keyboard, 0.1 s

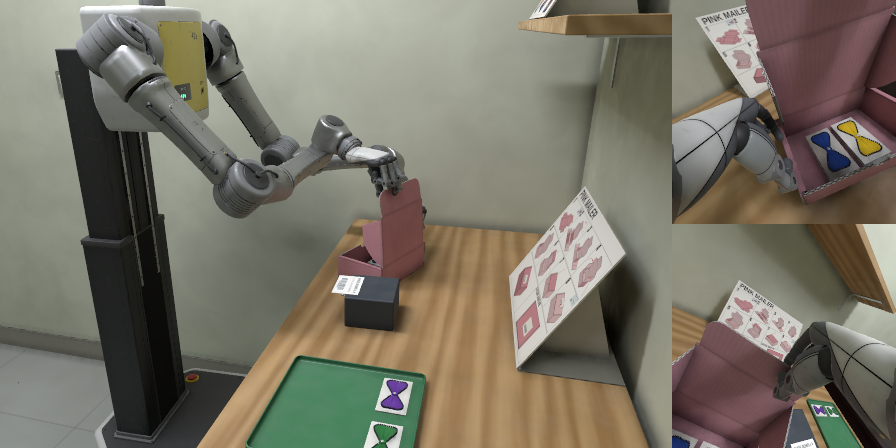R 136 393 1258, 33 90 -27, 71 -43 -57, 0, tips 18 43 121, 19 58 122, 7 47 70, -11 44 62. L 185 562 1405, -22 93 -28, -78 0 63, 18, tips 16 -26 119, 18 -73 120, 7 -47 78, -11 -43 70. Base. Camera 1430, 0 35 94, 100 1 0

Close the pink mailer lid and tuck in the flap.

R> a2 f1 w2 k3 l3 L> z6
